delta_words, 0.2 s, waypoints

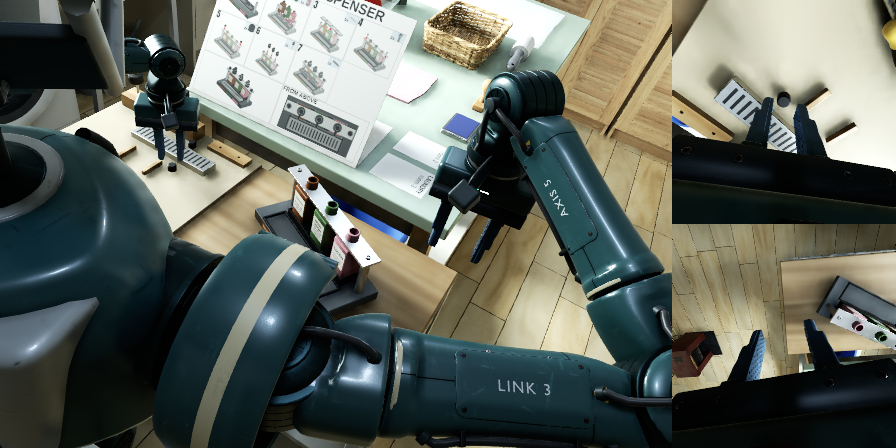R 233 460 471, 0 100 0, -92 0 38, 46. L -220 684 861, 1 100 1, -100 1 -6, 25. Base. Camera 1536, 11 69 72, 99 -16 0

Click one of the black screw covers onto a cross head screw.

R left 1 up 1 tipaway 0 L down 15 tipaway 0 B500500500
